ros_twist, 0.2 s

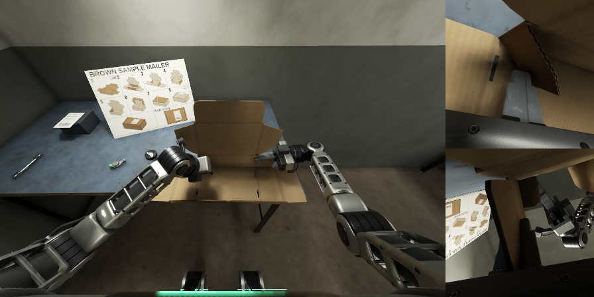R 472 -134 59, -1 99 -17, -100 -1 2, 2. L 429 69 33, 41 -25 -88, 4 -95 29, 0. Base. Head 0 49. Camera 118 0 519, 66 0 -75, 0 -100 0

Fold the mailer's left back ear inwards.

right_twist: {linear: {x: 0.000, y: 0.000, z: 0.000}, angular: {x: 0.00, y: 0.00, z: 0.00}}
right_gripper: {position: 0.000}
left_twist: {linear: {x: -0.036, y: 0.073, z: -0.005}, angular: {x: -0.50, y: 0.14, z: 0.38}}
left_gripper: {position: 0.001}
cmd_vel: {linear: {x: 0.000, y: 0.000}, angular: {z: 0.00}}
head: {pan: 0.00, tilt: 0.00}
